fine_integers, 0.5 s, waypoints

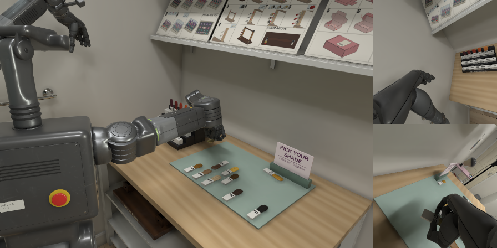R 367 -678 84, -1 -3 -100, -78 -63 2, 10, tips 18 29 107, 18 64 108, 7 45 62, -10 43 56, -22 42 51. L 512 -123 508, 7 -4 -100, -86 50 -8, 96, tips 15 12 123, 21 -106 124, 4 -106 125, -13 -107 122, -28 -104 102. Base. Camera -660 -179 650, 87 -30 -39, -31 -95 3
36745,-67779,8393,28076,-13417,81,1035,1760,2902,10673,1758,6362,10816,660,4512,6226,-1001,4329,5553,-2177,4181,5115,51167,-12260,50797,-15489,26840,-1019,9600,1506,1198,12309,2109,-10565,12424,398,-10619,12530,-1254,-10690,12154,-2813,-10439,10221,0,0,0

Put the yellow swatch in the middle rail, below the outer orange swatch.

39186,-66298,12228,30918,-4990,-4060,0,1767,3529,10392,1875,5649,10510,662,4514,6218,-1014,4360,5526,-2135,4179,5120,51201,-12270,50772,-15514,26821,-1095,9600,1506,1197,12309,2109,-10565,12424,398,-10619,12530,-1253,-10690,12154,-2813,-10439,10221,-13,-35,5
